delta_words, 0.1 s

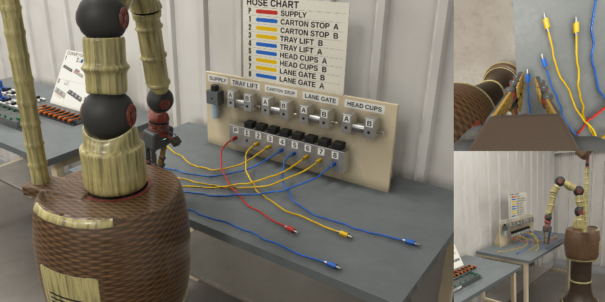R -250 725 1543, -13 99 10, 61 0 79, 25. Base. Camera 805, -1 38 92, 100 2 0

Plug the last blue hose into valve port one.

R right 1 down 3 near 2 tipaway 0 B500500500
